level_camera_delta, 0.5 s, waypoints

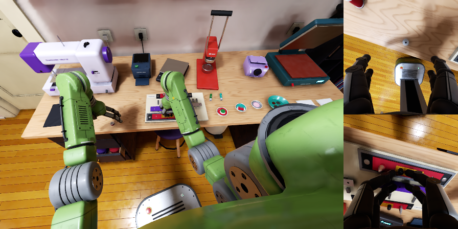R -7 643 444, -4 99 13, -95 0 -32, 18, tips 18 -17 147, 18 17 146, -18 17 147, -18 -17 146. L -323 590 340, 0 100 0, 93 0 37, 126, tips 18 74 147, 18 -74 147, -18 -74 147, -18 74 147. Camera 684, 0 84 55, 100 0 0

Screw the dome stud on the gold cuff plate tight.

R500502499497499500482t500507499i500492499m500491498r500507499 L500500500
